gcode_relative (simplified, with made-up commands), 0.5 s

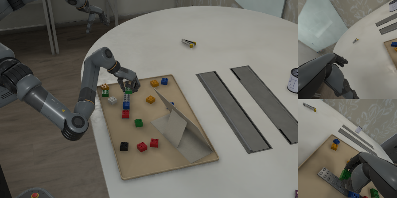R 519 -377 1125, 1 -1 -100, 71 -70 1, 25, tips 16 26 123, 25 68 125, 6 68 124, -14 42 57. L 600 -83 1312, 0 0 -100, -100 0 0, 96, tips 17 13 122, 29 -106 123, 6 -107 125, -18 -107 121. Camera -498 -1458 2225, 57 54 -62, 68 -73 0

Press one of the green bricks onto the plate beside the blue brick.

T1 G91 G1 X-7.4 Y4.2 Z-17.3 A0.0 B0.3 C-1.5 S10.3
T2 G91 G1 X0.0 Y0.1 Z0.0
